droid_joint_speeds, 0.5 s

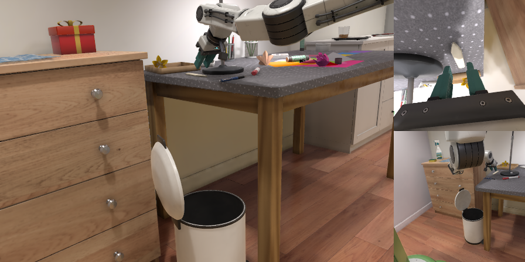R joints -80 69 70 67 -57 -55 -9, 886 487 800, 63 31 -71, -44 90 0, 30. Torso joints 249. Camera -389 649 919, 95 -10 -28, -12 -99 -5

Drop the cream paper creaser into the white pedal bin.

[0.03, -0.06, 0.00, -0.08, 0.02, 0.07, 0.05, 0.48, 0.000]
